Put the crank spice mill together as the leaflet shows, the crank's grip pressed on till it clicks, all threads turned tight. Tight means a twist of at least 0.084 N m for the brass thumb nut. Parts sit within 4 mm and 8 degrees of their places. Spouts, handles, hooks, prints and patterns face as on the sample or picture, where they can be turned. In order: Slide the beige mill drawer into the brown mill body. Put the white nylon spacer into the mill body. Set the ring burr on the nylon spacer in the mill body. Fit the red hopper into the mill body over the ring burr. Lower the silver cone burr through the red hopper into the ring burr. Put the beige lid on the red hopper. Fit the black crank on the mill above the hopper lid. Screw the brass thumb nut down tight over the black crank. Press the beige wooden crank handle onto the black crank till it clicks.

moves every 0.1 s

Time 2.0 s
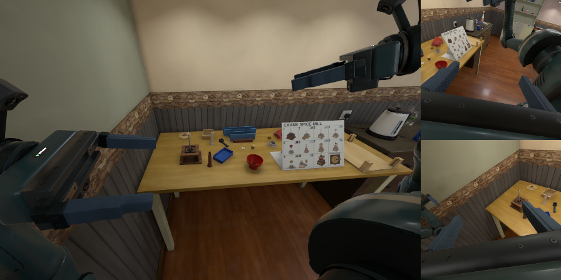C533 R547518334419538545550506586110e614566293 L480537288594521526527503404110e434600262

hold
B500499501
B501496505
B503492510
B505488515
B506485520
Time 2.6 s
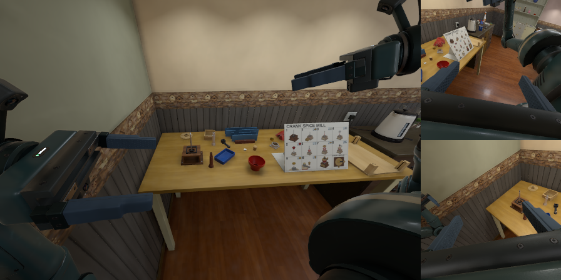C532 R547518334419538545550506586110e614566293 L480537288594521526527503404110e434600262

B507481525
B509478529
B510475533
B512472537
B513469540
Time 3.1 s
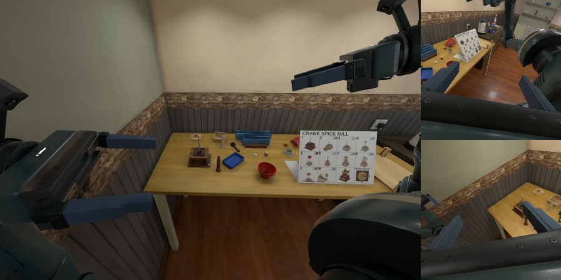C532 R547518334419538545550506586110e614566293 L480537288594521526527503404110e434600262

B514467543
B514465546
B515464548
B516462550
B516461551
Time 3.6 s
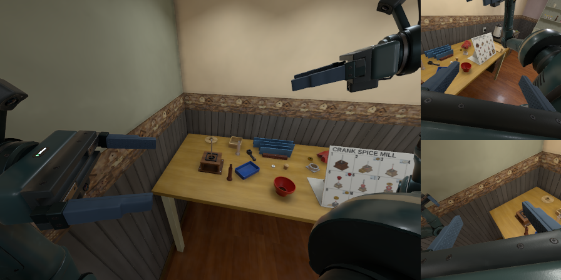C532 R547517334419538545550506586110e614566293 L480537288594521527527503404110e434600262

B516461551
B516461551
B516461551
B516462550
B516463550
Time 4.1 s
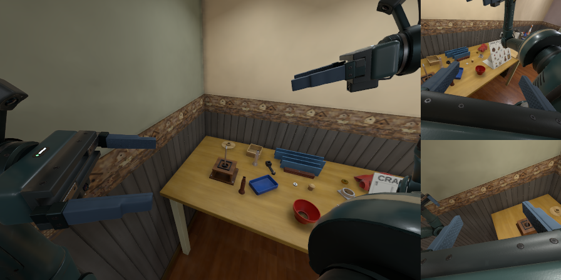C532 R547518334419538545550506586110e614566293 L480537288594521527527503404110e434600262

B515464547
B514465545
B513468542
B512471539
B511473536
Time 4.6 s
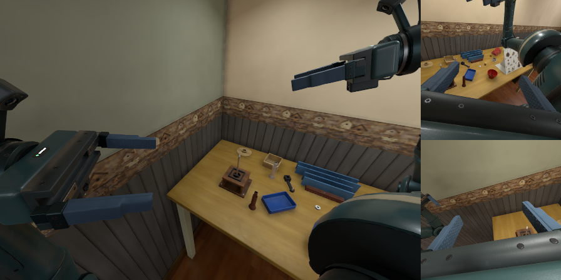C533 R547518334419538544550507586110e614566293 L480537288594521526527502404110e434600262

B510476531
B508479527
B507483523
B505486518
B504490513
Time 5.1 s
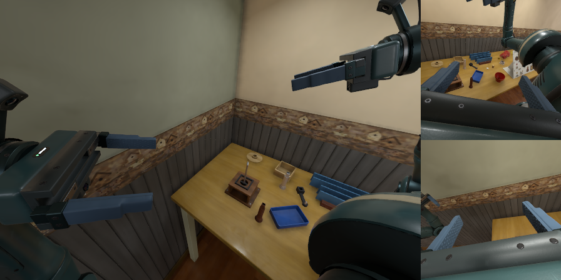C533 R547518334419538544550507586110e614566293 L480537288594521526527502404110e434600262

B502494508
hold
hold
hold
hold
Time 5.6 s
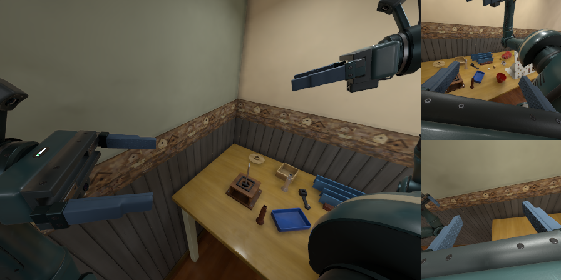C532 R547518334419538545550506586110e614566293 L480537288594521526527503404110e434600262

R501502501500500500460
R506509505499503499460
R512520512499507497460
R520533521497512495460
R527544528496516493460
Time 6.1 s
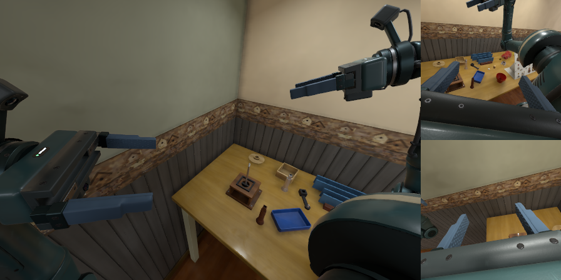C532 R552525338425542551559506581081e612573292 L480537288594521526527502404110e434600262

R532550531494520492460
R534553532493523492460
R535553532492524492460
R535554531491525493468
R534555530490525493500
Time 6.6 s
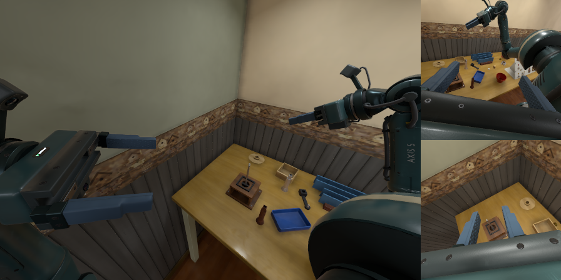C533 R569553355456558569586505551036e609586284 L480537288594521526527502404110e434600262

R534555528490525494500
R534556526490526495500
R534557525489526496500
R533556524488526497500
R532556523488526498500
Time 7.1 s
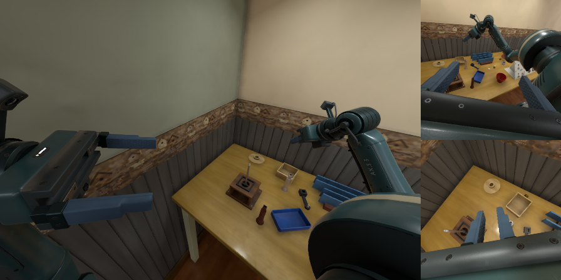C533 R587582368494574567600503507022e609590277 L480537288594521526527503404110e434600262

R532557522488527500500
R532556522488527501500
R532556521488526502500
R531556520488526503500
R529556520489526505500e490495526
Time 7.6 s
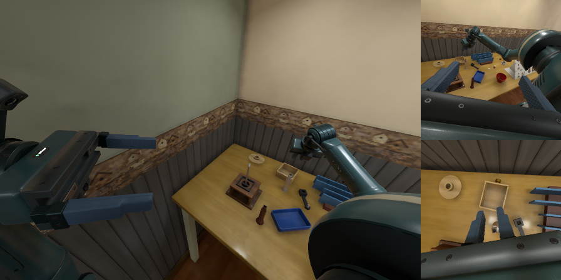C532 R604613378519587545592501460022e606589284 L480537288594521527527503404110e434600262

R528554519490525506500e492489529
R526549517492523506500e491488528
R521540514494518505500
R513529510496512503500e487496520
R507519506498507502500e493495513
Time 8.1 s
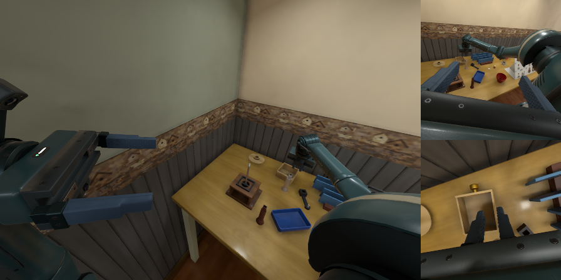C533 R616636385524594524572499430022e600586297 L480537288594521527527502404110e434600262

R504509503500504501500e499495506
hold
R500500501
hold
R501501501
R504507500
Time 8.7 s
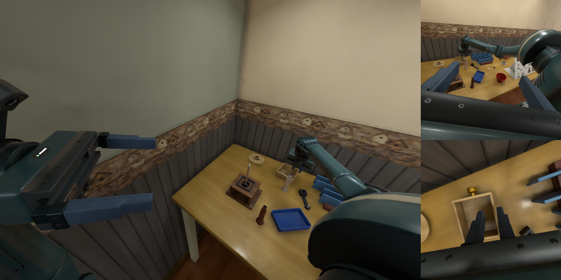C533 R617639386524594523569500428022e600585299 L480538288594521526527502404110e434600262

R506515500
R506520502
R505520504
R504515504
R503510502
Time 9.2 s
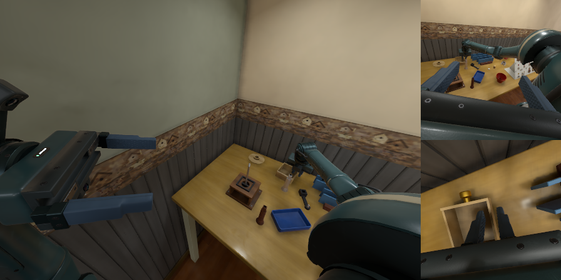C533 R620648387524595523569500428022e597586301 L480538288594521526527502404110e434600262

R501505501
hold
hold
R500500500500500500478
hold
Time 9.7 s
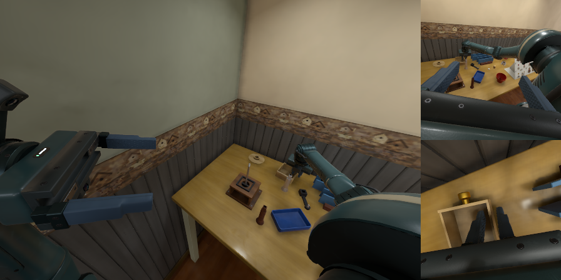C533 R620649387524594523569500428017e596586302 L480538288594521526527502404110e434600262

hold
R500500501
hold
hold
hold
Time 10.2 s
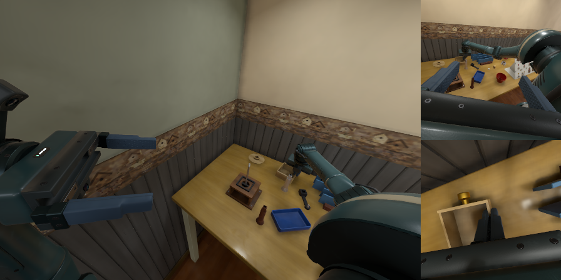C533 R620649388524594523569500428002e596586302 L480538288594521526527502404110e434600262

R500489500
R499476499500498500500
R496460499500496500500
R492449497500495500500e516488493
R485442496500493500500e516487494
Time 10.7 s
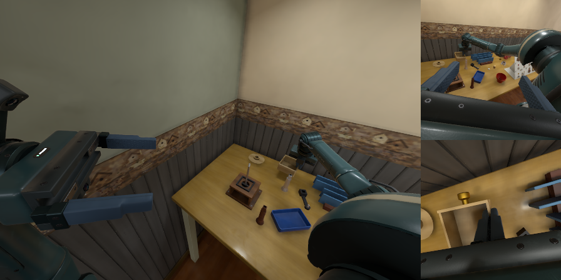C533 R618631387523594524574500432002e601582299 L480538288594521526527502404110e434600262

R478442494500491500500e514486495
R471444493499489501500
R466446491500488501500
R460452490500487500500
R455455489500485500500
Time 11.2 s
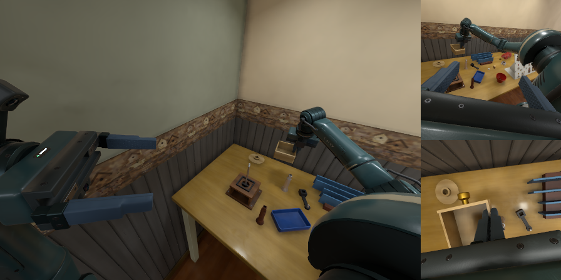C532 R600604383517594528586500449002e607575298 L480538288594521526526502404110e434600262

R451461489499484500500e501488507
R447465488500483500500e503481508
R443470486500482501500e502480509
R441475485500480501500e497484512
R439482485499479501500e493488514
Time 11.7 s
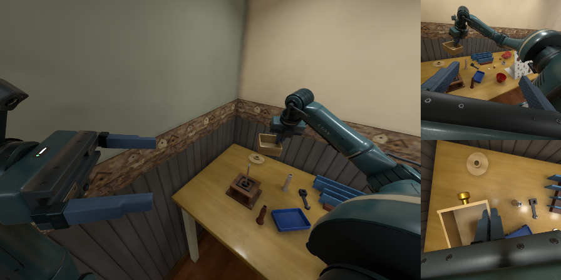C532 R572587376507594532598499480002e608567302 L480537288594521526527502404110e434600262

R437487485499477501500e488492517
R436493485500476501500e484500517
R435500484500474500500e481503518
R435508483500473500500e481504516
R438515482500472501500
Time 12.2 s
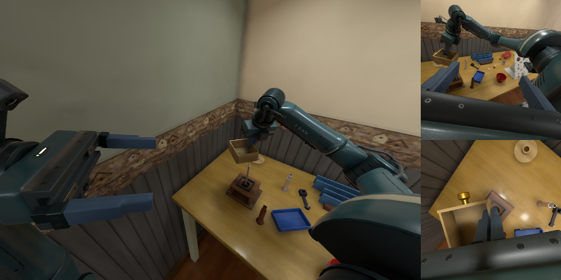C533 R538587368493595532597499525002e600566311 L480538288594521526527502404110e434600262

R442524481500470501500
R448534480500468500500
R457543481500468500500
R466549481500468501500
R477556481500469501500
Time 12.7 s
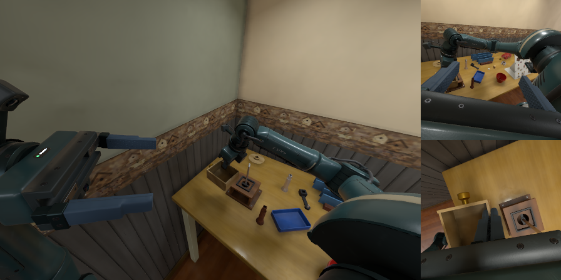C533 R515608358476595522568500574002e592575313 L480538288594521526527502404110e434600262

R488559482500470500500
R499560483500472500500
R507558484500475500500
R512551486500478500500
R513541489501482500500
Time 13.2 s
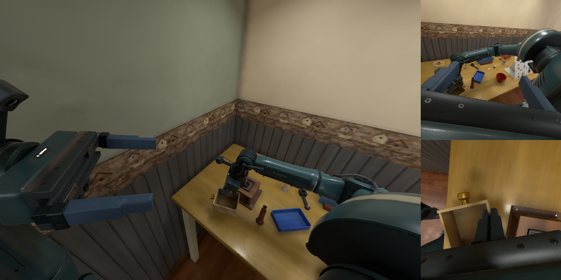C533 R516637349469595509528500596002e597582305 L480538288594521526527502404110e434600262

R511529492501486500500
R507518494500490500500
R503507497500494500500
R501501500500498500500
R500500500
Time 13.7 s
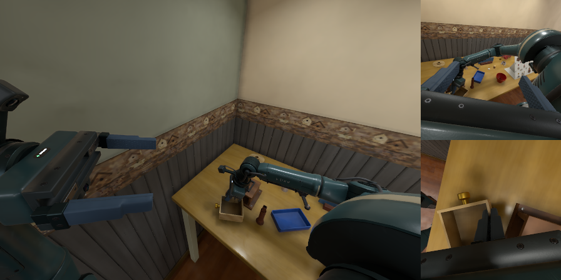C533 R519644347468594506515499599002e599582303 L480538288594521526527502404110e434600262

hold
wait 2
R499506501
R499512501
R499513500
R500509500
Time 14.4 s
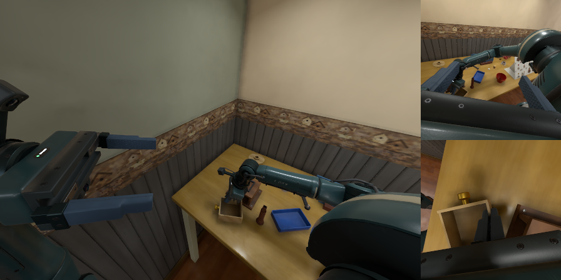C533 R519647347468594506516500599002e598584302 L480538288594521526527502404110e434600262

hold
hold
R500500500
hold
R500500500500500500512
hold
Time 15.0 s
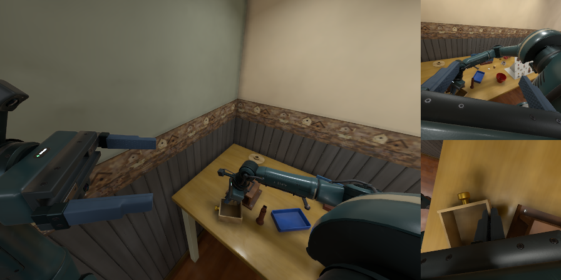C533 R519649347468594506516499599007e597584302 L480538288594521526527502404110e434600262

hold
hold
R501499500
R504490499
R507480498
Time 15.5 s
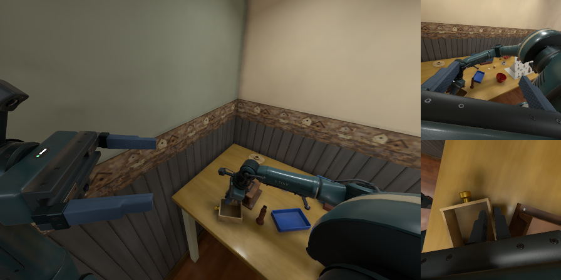C533 R520646347468595506516499599014e598583302 L480538288594521526527502404110e434600262

R507475498501500499500
R503477496501500497540
R494479489502501490540
R485481482503501484540
R483490481500501482540
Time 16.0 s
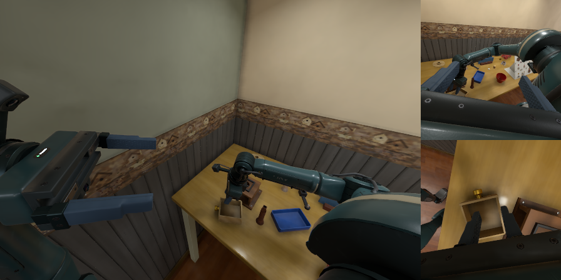C533 R517635341483598509516493599041e597581306 L480538288594521526527502404110e434600262

R486500485495501482540
R490509490493500486540
R494511493494499492540
R498508496496500497539
hold
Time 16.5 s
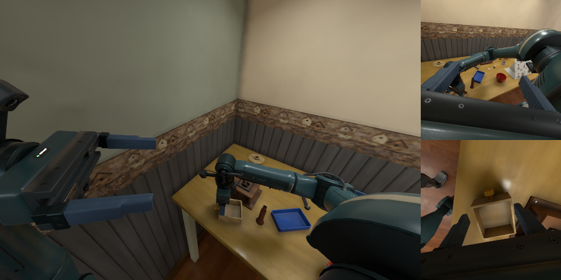C533 R514639337501600500516500599086e584586311 L480538288594521526527503404110e434600262

hold
hold
hold
R501510501
R501520501
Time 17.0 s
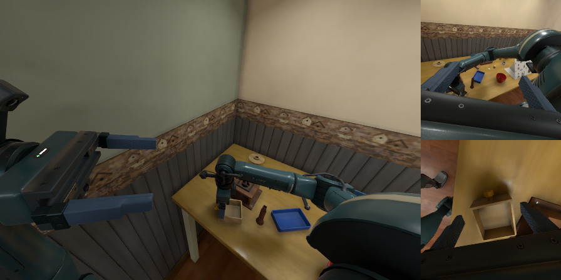C532 R514641338500600500516500599103e584586311 L480538288594521526527503404110e434600262

R501526500
R500525501
R500520500
R500513500
R500506500
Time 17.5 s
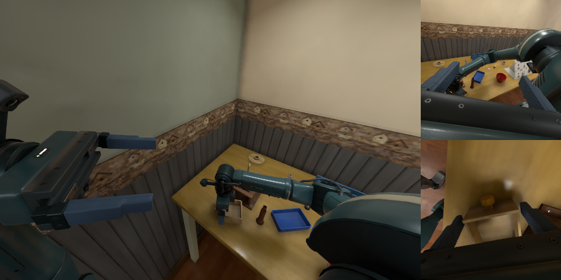C533 R514651338500600500516500599103e583590309 L480538288594521526527502404110e434600262

R500502500
hold
R500500500500500500475
hold
hold
hold
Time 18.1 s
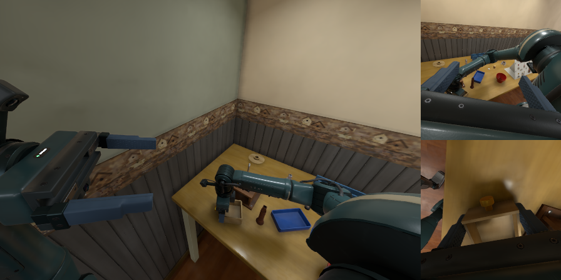C533 R514652338500600500516500599084e583590309 L480538288594521526527502404110e434600262

hold
hold
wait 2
R499493497500495500500
R498486493500488500500
R499483488500476500500
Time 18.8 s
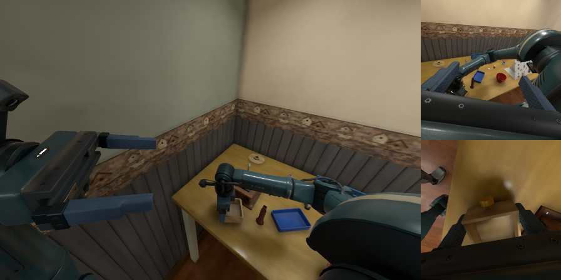C533 R514648336500600500504500600084e583589310 L480538288594521526527502404110e434600262

R502486485500465500500
R507492489500457500500
R511499495500456500500
R512504501500460500500
R511506503500466500500
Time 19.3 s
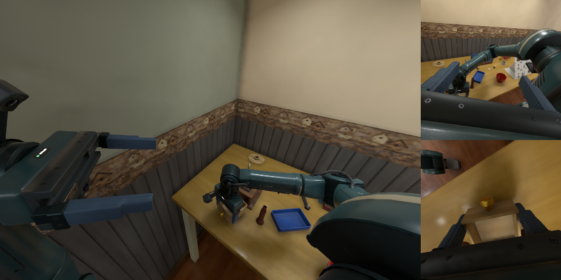C533 R518646332500600500436500577084e589582311 L480538288594521526527502404110e434600262

R509507504500476499500
R506506504500485499500
R503504503500493500500
hold
hold
hold
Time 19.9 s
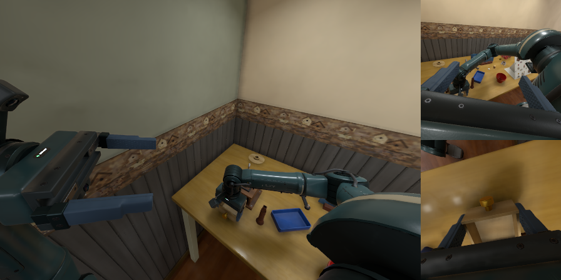C533 R520648334500600500423500563084e590581311 L480538288594521526527502404110e434600262

R503499504
R507498508
R508499510
R509500511
R512500515
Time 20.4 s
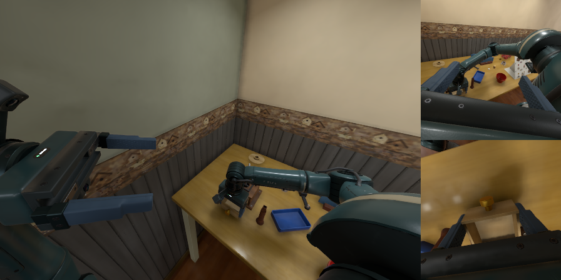C533 R524648338500600500423500563084e592580310 L480538288594521526527502404110e434600262

R516499520
R518500522
R516500521
R513501517
R510501512
